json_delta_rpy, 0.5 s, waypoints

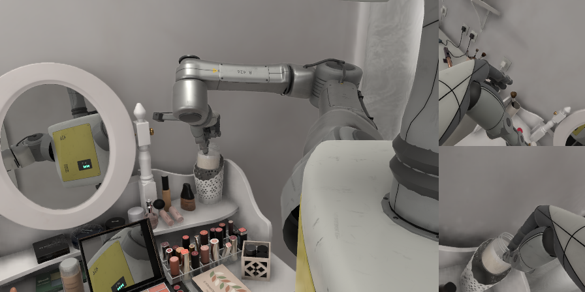R 314 -689 252, -4 -29 -96, -11 -95 29, 0, tips 18 44 133, 18 56 135, 7 48 68, -11 47 60. L 665 40 472, 6 -90 -43, -100 -5 -3, 104, tips 9 10 133, 25 -112 135, 7 -113 135, -11 -113 131. Camera 167 199 574, 12 -94 -33, -99 -11 -3

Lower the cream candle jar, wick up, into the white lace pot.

{"right": {"position": {"x": 2.7, "y": -2.0, "z": -52.4}, "rotation": {"roll": -2.6, "pitch": 3.3, "yaw": -0.1}, "thumb": {"thumb_x": 3.5, "thumb_y": 28.8, "thumb_z": -14.5}, "index": {"index_x": 6.8, "index_y": -31.2, "index_z": -17.9}, "middle": {"middle_x": 0.0, "middle_y": -1.1, "middle_z": 1.2}, "ring": {"ring_x": 0.0, "ring_y": -0.6, "ring_z": 0.4}}, "left": {"position": {"x": -0.2, "y": 0.2, "z": -0.1}}}
